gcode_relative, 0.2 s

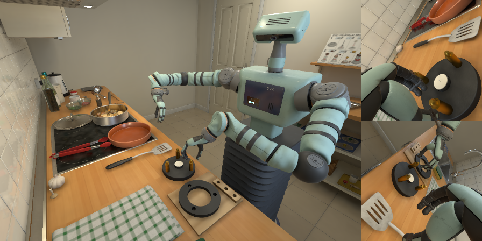R 479 -310 1066, 29 -4 -96, 14 99 0, 44, tips 12 11 104, 18 68 105, 4 67 105. L 469 -42 986, 8 -3 -100, -81 59 -8, 34, tips 13 -17 104, 17 -63 105, 3 -64 105. Base. Camera 839 404 1437, -52 -74 -44, -82 58 -1

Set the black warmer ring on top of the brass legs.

T1 G91 G1 X8.2 Y44.1 Z-9.9 A-0.1 B1.2 C2.7 S43.7
T2 G91 G1 X8.2 Y24.6 Z12.4 A1.1 B-0.8 C-6.0 S43.1
